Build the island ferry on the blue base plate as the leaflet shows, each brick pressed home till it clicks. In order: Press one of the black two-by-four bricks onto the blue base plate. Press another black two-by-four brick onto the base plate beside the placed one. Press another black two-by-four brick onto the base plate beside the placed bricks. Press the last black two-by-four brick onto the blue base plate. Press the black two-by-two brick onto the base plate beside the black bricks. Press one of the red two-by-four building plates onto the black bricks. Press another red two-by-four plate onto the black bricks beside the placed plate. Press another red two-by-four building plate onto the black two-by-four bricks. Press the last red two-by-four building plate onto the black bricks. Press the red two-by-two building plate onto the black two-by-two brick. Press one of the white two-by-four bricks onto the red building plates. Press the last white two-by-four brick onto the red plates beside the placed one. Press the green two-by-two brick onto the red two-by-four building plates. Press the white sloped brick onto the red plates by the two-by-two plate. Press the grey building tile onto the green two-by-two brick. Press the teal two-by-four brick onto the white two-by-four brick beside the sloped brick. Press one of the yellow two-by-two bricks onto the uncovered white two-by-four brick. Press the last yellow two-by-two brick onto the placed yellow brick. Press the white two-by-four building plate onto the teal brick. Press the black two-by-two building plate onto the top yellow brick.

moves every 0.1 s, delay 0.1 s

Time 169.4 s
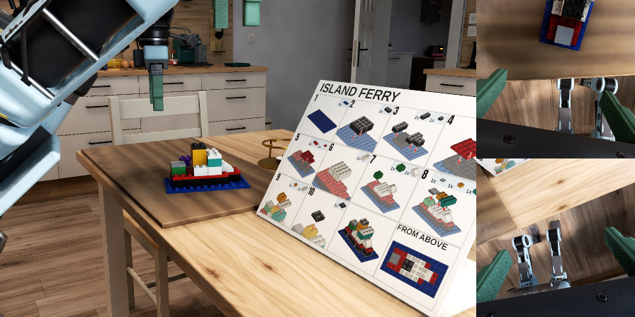C514 R500494415500600501536500407110e492476347 L455535503500600500525500403110e411499564

done
